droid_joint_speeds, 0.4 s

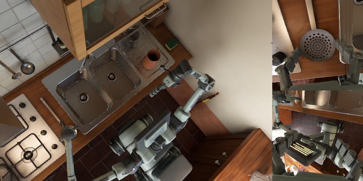R joints 160 45 -100 82 -21 108 -114, 324 -146 413, 1 48 -88, -6 -87 -48, 116. L joints 117 76 -102 108 -84 95 -146, 494 391 11, 13 1 -99, 4 -100 0, 103. Torso joints 281. Camera 310 290 1548, 8 -29 -95, -64 -75 18

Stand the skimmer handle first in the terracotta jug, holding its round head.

[0.00, 0.00, 0.00, 0.00, 0.00, 0.00, 0.00, 0.00, 0.24, -0.16, 0.00, -0.12, 0.29, 0.13, 0.31, 0.30, -0.001]
